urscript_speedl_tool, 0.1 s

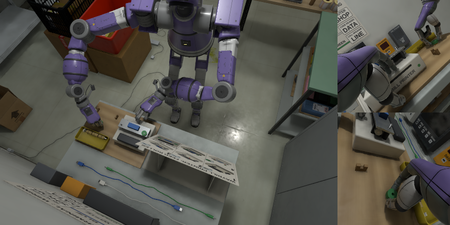R -444 1060 488, 0 100 0, 53 0 -85, 10, tips 15 29 124, 15 65 126, 7 44 68, -10 40 60. L -199 1034 496, -36 85 -39, 58 53 62, 60, tips 15 -10 124, 24 -85 125, 6 -84 125, -10 -40 66. Base. Camera 1086, -5 89 45, 100 6 0

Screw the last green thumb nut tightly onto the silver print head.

speedl(in_tool([0.001, 0.012, -0.020, 0.00, 0.00, -0.35]), a=5) # right
rq_move(255) # right
set_thumb([0.000, 0.000, 0.000]) # right
set_index([0.000, 0.000, 0.000]) # right
set_middle([0.001, 0.000, -0.017]) # right
set_ring([0.000, 0.002, -0.015]) # right
speedl(in_tool([0.000, 0.000, 0.000, 0.00, 0.00, 0.00]), a=5) # left
rq_move(98) # left
set_thumb([0.000, 0.000, 0.000]) # left
set_index([0.000, 0.000, 0.000]) # left
set_middle([0.000, 0.000, 0.000]) # left
set_ring([0.000, 0.000, 0.000]) # left
set_base([0.000, 0.000, 0.00])
